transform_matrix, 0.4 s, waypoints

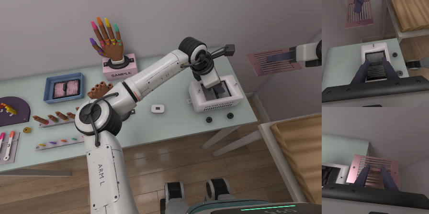R 605 -288 172, 57 7 -82, 12 -99 0, 43. L 538 -64 111, 6 -57 -82, -99 -12 1, 48. Camera 214 187 642, 42 -2 -91, -7 -100 -2
right matrix: 0.812 0.120 0.571 0.605 0.099 -0.993 0.067 -0.288 0.575 0.002 -0.818 0.172; gripper: 0.043
left matrix: 0.099 -0.993 0.063 0.538 -0.813 -0.117 -0.571 -0.064 0.574 0.005 -0.819 0.111; gripper: 0.048

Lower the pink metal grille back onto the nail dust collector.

right matrix: 0.814 0.120 0.569 0.589 0.101 -0.993 0.065 -0.236 0.573 0.005 -0.820 0.172; gripper: 0.033
left matrix: 0.244 -0.962 0.126 0.541 -0.811 -0.273 -0.518 -0.014 0.533 0.024 -0.846 0.171
